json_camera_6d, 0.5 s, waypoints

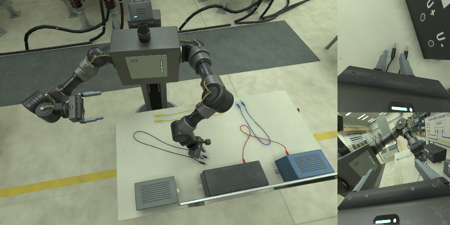R -312 -33 769, 97 -16 16, 21 92 -34, 110. L 199 243 995, 52 56 64, -33 82 -46, 32. Base. Camera 1828, -1 -49 -87
{"right": {"position": [-0.312, -0.033, 0.769], "rotation": [0.088, -0.361, -0.928, 0.206, 0.918, -0.338], "gripper": 0.110}, "left": {"position": [0.199, 0.243, 0.995], "rotation": [0.784, -0.031, -0.619, -0.330, 0.825, -0.459], "gripper": 0.032}, "base": [0.000, 0.000, 0.000]}

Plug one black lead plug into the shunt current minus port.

{"right": {"position": [-0.312, -0.032, 0.768], "rotation": [0.089, -0.361, -0.928, 0.206, 0.919, -0.337], "gripper": 0.110}, "left": {"position": [0.208, 0.257, 1.013], "rotation": [0.778, -0.016, -0.628, -0.350, 0.819, -0.455], "gripper": 0.032}, "base": [0.000, 0.000, 0.000]}
